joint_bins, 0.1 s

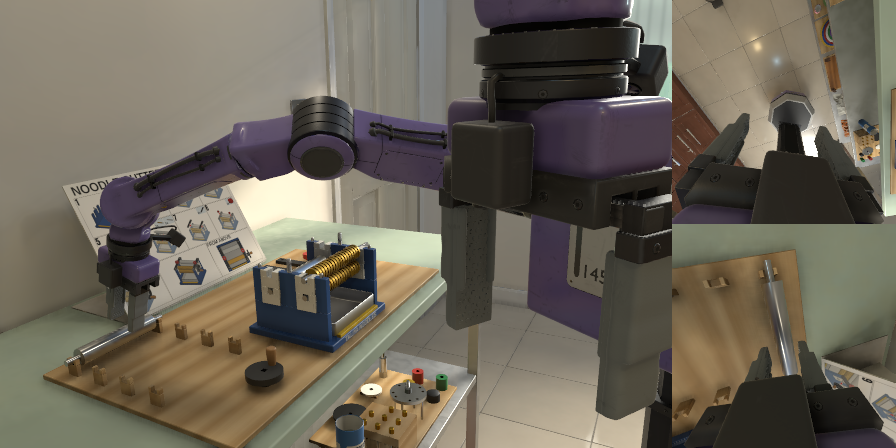R joints 109 15 -45 51 54 -63 -61, 595 -608 69, 14 -22 -97, 51 -82 26, 40. L joints 151 33 51 97 -8 -107 80, 461 158 318, 0 0 -100, 0 -100 0, 94. Torso joints 744. Base. Camera 673 349 456, -44 -86 -26, -89 46 -4

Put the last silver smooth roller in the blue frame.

123 131 130 123 128 128 129 107 128 128 128 128 128 128 128 255 128 128 128 128
